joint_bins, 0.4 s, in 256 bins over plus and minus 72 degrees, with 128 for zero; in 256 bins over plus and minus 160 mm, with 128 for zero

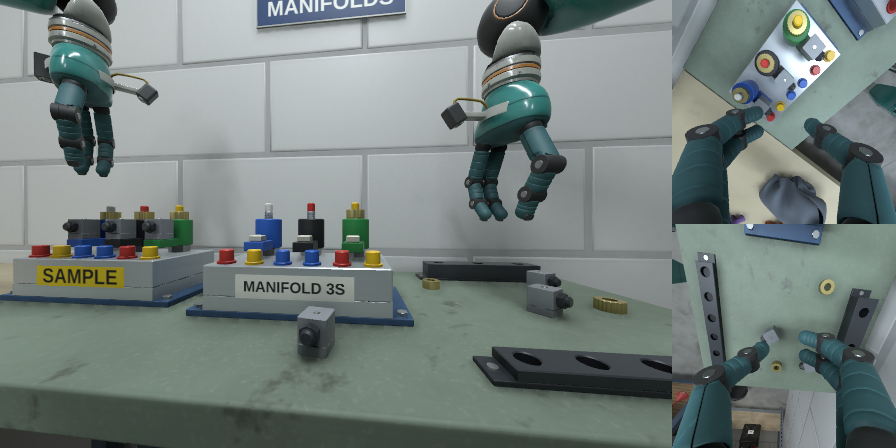R joints 141 73 -95 104 115 -87 50, 490 -179 125, 0 1 -100, 99 16 0, 32, tips 0 -25 145, 12 24 147, -12 24 146. L joints 128 98 -73 96 -70 109 -110, 463 397 194, 1 0 -100, -77 -63 -1, 45, tips 0 31 145, 12 -31 147, -12 -31 146. Torso joints 369. Base. Head 6 0. Camera 183 9 104, 99 10 0, 10 -99 0

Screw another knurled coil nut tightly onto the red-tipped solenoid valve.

117 151 131 133 120 127 40 66 128 128 128 128 128 128 128 128 128 128 128 128 128 128 128 128 92 128 128 128 128 128 128 128 128 128 128 128 128 128 128 128
